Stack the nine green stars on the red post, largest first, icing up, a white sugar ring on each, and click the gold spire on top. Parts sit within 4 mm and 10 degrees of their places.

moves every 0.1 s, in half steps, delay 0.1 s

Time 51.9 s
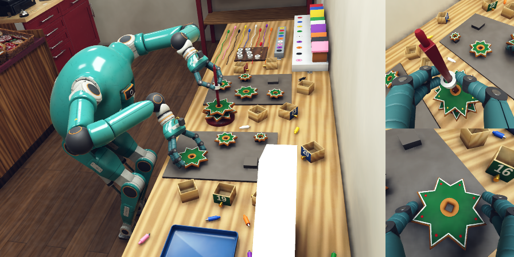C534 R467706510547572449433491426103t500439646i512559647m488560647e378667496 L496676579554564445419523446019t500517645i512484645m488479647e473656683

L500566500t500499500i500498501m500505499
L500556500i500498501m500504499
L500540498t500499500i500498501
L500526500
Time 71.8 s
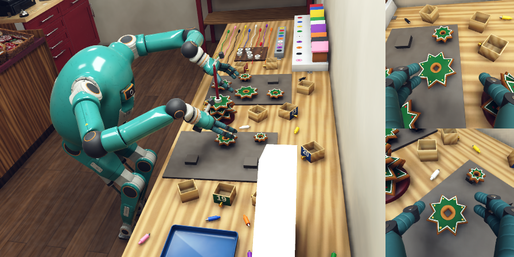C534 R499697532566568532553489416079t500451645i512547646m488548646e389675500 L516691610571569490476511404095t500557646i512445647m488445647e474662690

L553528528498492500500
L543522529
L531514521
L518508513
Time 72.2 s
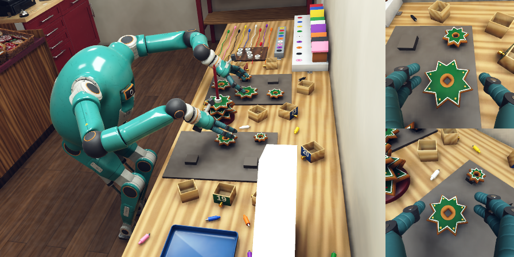C534 R499697532566568532553489416079t500451645i512547646m488548646e389675500 L527696616571570493481509402095t500557646i512445647m488445647e474666693

R500500500 L508504506
hold
hold
hold
L498504500
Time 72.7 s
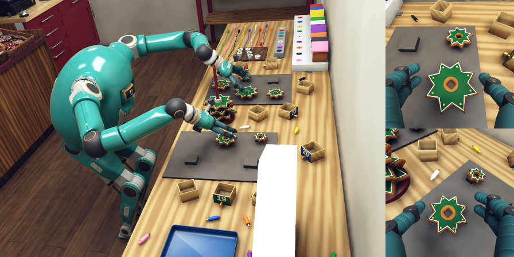C534 R499697532566568532553489416079t500451645i512547646m488548646e389675500 L529697617571569492480509402095t500557646i512445647m488445647e474666694

L498508500
L500516500
L500522498
L498524498
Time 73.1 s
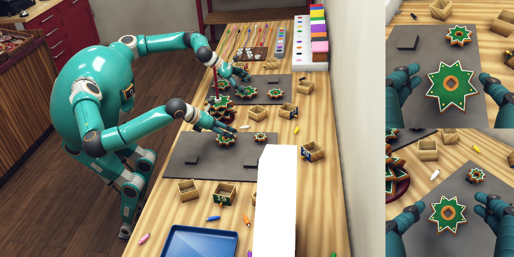C534 R499697532566568533553489416079t500451645i512547646m488548646e389675500 L529700617572569492480509402095t500557646i512445647m488445647e474667694

L498524500
L500522500
L500518500
L500514500
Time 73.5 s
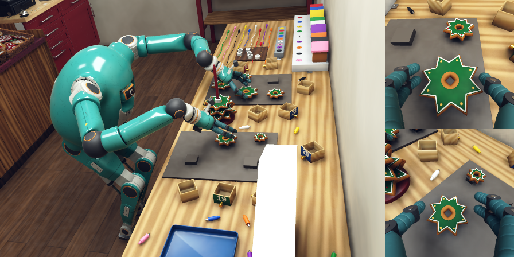C534 R499697532566568533553489416079t500451645i512547646m488548646e389675500 L529705617572569492480509402095t500557646i512445647m488445647e474670695

L500508500
L500504500
hold
hold
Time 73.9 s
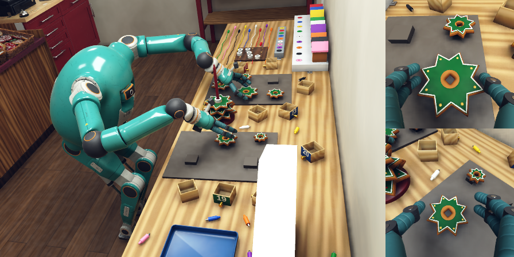C534 R499697532566568533553489416079t500451645i512547646m488548646e389675500 L529706617571569492480509402095t500557646i512445647m488445647e474671695

hold
Lt500492500i500508500m500508500
Li500511500m500511500
Lt500494500i500505500
Lt500499500i500505500
Lt500504500i500501500m500500499
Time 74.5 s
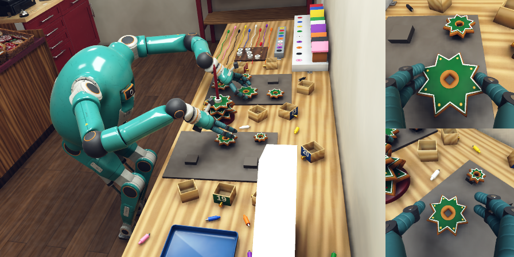C534 R499697532566568533553489416079t500451645i512547646m488548646e389675500 L529706617571569492480509402080t500550646i512453647m488453647e474671695

Lt500496500i500506500m500505500
Lt500486500i500511500m500512500
Lt500477498i500518498m500518498
L500498500t500481498m500518498
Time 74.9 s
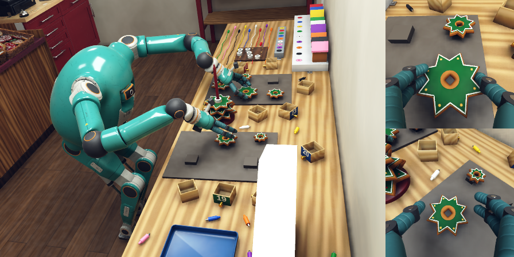C534 R499697532566568533553489416079t500451645i512547646m488548646e389675500 L529706617571569492480509402073t500548646i512461647m488454647e474671695

L500496500t500484499
L500490500t500491499i500500501m500517499
L500482500t500495500i500495501m500514499
L498478500t500497500i500493501m500512500
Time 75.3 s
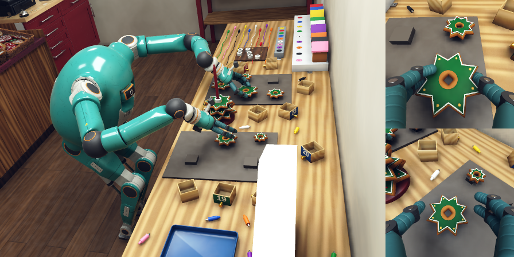C534 R499697532566568533553489416079t500451645i512547646m488548646e389675500 L529705617572569492480509402067t500546645i512470646m488453646e474671695

L500478500t500498500i500494501m500510500
L500482500t500498500i500495500m500509500
L500486500t500498500i500496500m500508500
L500492500t500498500i500497500m500507500
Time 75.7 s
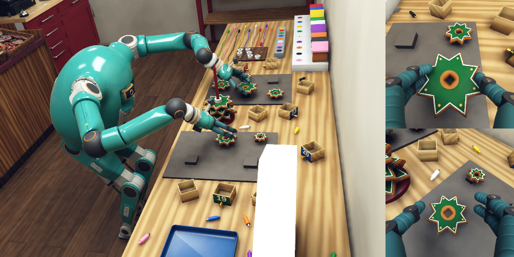C534 R499697532566568533553489416079t500451645i512547646m488548646e389675500 L529701617572569492480509402073t500549645i512464646m488454647e474668694

hold
Lt500498500i500498500m500506500
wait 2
L498490500500504500500m500505500
L496474498500508500500
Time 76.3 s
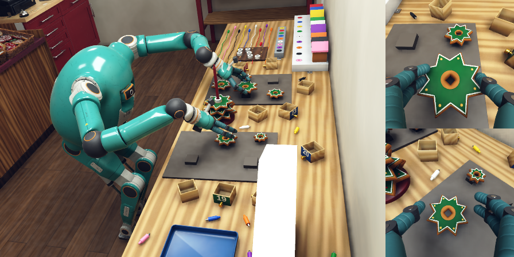C534 R499697532566568533553489416079t500451645i512547646m488548646e389675500 L529700617572569492480509402075t500550645i512461646m488455647e474668694

L494452494500514500500
L492434490500520500500
L492416490500524500500
L490406490500528502500
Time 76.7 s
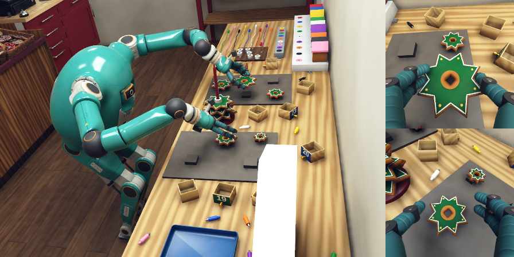C534 R499697532566568533553489416079t500451645i512547646m488548646e389675500 L527690616570569485470509405075t500550645i512461646m488455647e474663697

L490400488500530502500
L490398488500530500500
L488402486500528500500
L488400486500528500500
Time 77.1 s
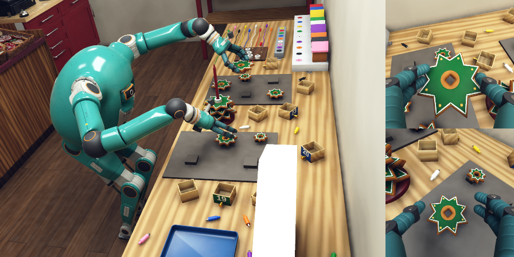C534 R499697532566568533553489416079t500451645i512547646m488548646e389675500 L525669613565570470450509414075t500550645i512461646m488455647e472653699

L490400488500530500500
L490404488500530500500
L486416484500530502500
L481434479500530500500
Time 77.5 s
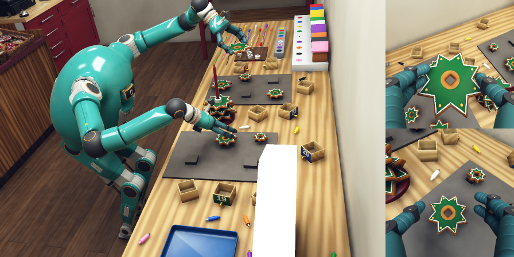C534 R499697532566568532553489416079t500451645i512547646m488548646e389675500 L522647610556570457432509427075t500550645i512461646m488455647e471643697

L477470471500528500500
L471500463500526500500
L463524455500524500500
L456534449500520500500
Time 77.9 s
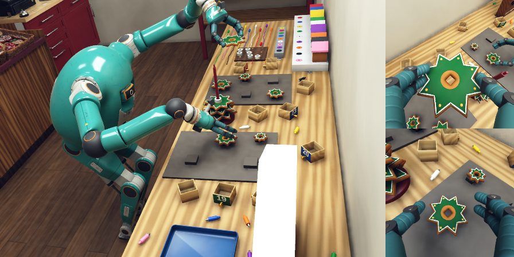C534 R499697532566568532553489416079t500451645i512547646m488548646e389675500 L517639603545571446418509443075t500550645i512461646m488455647e470640693

L456526447500512500500
L454512445500506500500
L454500447
L454498449
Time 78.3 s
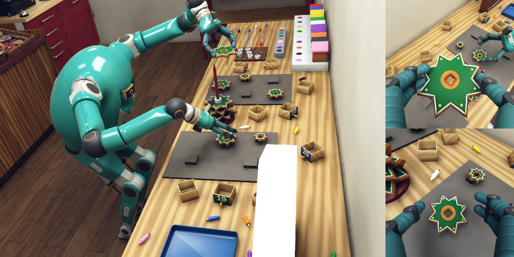C534 R499697532566568532553489416079t500451645i512547646m488548646e389675500 L507644591539571441413509452075t500550645i512461646m488455647e471643687

L461500455
L467504463
L479510475
L488514486
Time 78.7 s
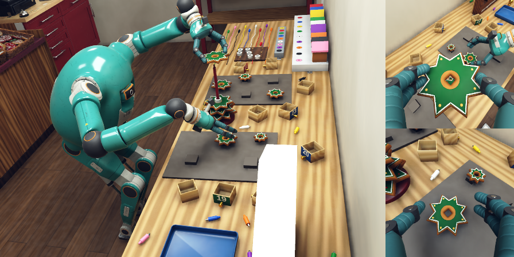C534 R499697532566568532553489416079t500451645i512547646m488548646e389675500 L498644582539571441413509452075t500550645i512461646m488455647e470641680

L496512494
L500508498
L500504500
hold
